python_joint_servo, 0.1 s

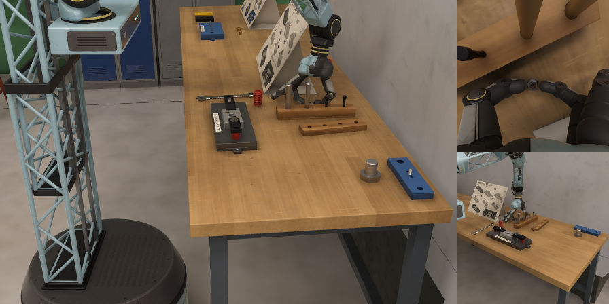R joints 9 71 37 82 127 -58 70, 753 141 6, -16 -17 -97, -92 37 8, 24, tips 0 -25 157, 30 122 159, 0 22 160, -30 125 157. Torso joints 678. Base. Camera 517 -1674 775, -2 88 -47, 100 2 -1
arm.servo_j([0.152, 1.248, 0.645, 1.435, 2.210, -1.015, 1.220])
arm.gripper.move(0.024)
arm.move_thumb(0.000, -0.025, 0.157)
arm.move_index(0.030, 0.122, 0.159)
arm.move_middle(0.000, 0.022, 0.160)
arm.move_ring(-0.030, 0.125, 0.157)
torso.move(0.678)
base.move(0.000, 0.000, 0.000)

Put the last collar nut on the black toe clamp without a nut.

arm.servo_j([0.152, 1.250, 0.646, 1.432, 2.211, -1.017, 1.218])
arm.gripper.move(0.008)
arm.move_thumb(0.000, -0.019, 0.158)
arm.move_index(0.030, 0.125, 0.156)
arm.move_middle(0.000, 0.016, 0.159)
